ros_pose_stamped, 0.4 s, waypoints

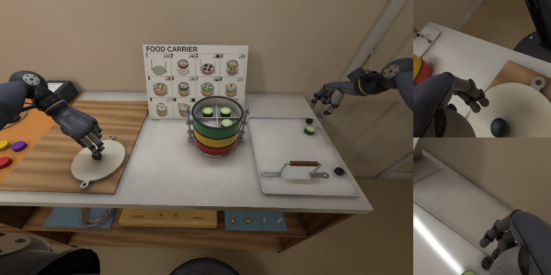R 699 -280 986, -7 21 -98, 94 35 0, 28, tips 15 17 124, 15 76 125, 7 43 74, -10 40 66, -21 39 60. L 392 464 942, 0 0 -100, 21 98 0, 43, tips 15 -18 124, 24 -76 125, 6 -76 125, -10 -40 66, -21 -39 60. Base. Head 12 48. Camera 127 17 1381, 66 14 -74, 21 -98 0
right_pose: {position: {x: 0.6990, y: -0.2799, z: 0.9859}, orientation: {x: -0.568, y: -0.815, z: -0.065, w: 0.090}}
right_gripper: {position: 0.0280}
right_thumb: {thumb_x: 0.0148, thumb_y: 0.0167, thumb_z: 0.1242}
right_index: {index_x: 0.0146, index_y: 0.0762, index_z: 0.1254}
right_middle: {middle_x: 0.0065, middle_y: 0.0433, middle_z: 0.0738}
right_ring: {ring_x: -0.0099, ring_y: 0.0400, ring_z: 0.0660}
right_little: {little_x: -0.0212, little_y: 0.0394, little_z: 0.0596}
left_pose: {position: {x: 0.3922, y: 0.4640, z: 0.9425}, orientation: {x: -0.105, y: -0.995, z: 0.002, w: 0.001}}
left_gripper: {position: 0.0433}
left_thumb: {thumb_x: 0.0153, thumb_y: -0.0178, thumb_z: 0.1242}
left_index: {index_x: 0.0236, index_y: -0.0762, index_z: 0.1253}
left_middle: {middle_x: 0.0062, middle_y: -0.0761, middle_z: 0.1250}
left_ring: {ring_x: -0.0102, ring_y: -0.0403, ring_z: 0.0664}
left_little: {little_x: -0.0215, little_y: -0.0391, little_z: 0.0600}
base: {forward: 0.0000, left: 0.0000, turn_left: 0.000}
head: {pan: 0.210, tilt: 0.836}

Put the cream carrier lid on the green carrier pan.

right_pose: {position: {x: 0.7038, y: -0.3015, z: 0.9256}, orientation: {x: -0.566, y: -0.817, z: -0.063, w: 0.088}}
right_gripper: {position: 0.0279}
right_thumb: {thumb_x: 0.0145, thumb_y: 0.0168, thumb_z: 0.1242}
right_middle: {middle_x: 0.0065, middle_y: 0.0435, middle_z: 0.0736}
right_ring: {ring_x: -0.0099, ring_y: 0.0400, ring_z: 0.0659}
right_little: {little_x: -0.0208, little_y: 0.0394, little_z: 0.0589}
left_pose: {position: {x: 0.3924, y: 0.4641, z: 0.9430}, orientation: {x: -0.103, y: -0.995, z: 0.001, w: 0.002}}
left_gripper: {position: 0.0430}
left_thumb: {thumb_x: 0.0154, thumb_y: -0.0175, thumb_z: 0.1242}
left_index: {index_x: 0.0235, index_y: -0.0762, index_z: 0.1253}
left_middle: {middle_x: 0.0062, middle_y: -0.0765, middle_z: 0.1247}
left_ring: {ring_x: -0.0103, ring_y: -0.0403, ring_z: 0.0655}
left_little: {little_x: -0.0208, little_y: -0.0389, little_z: 0.0595}
head: {pan: 0.205, tilt: 0.836}
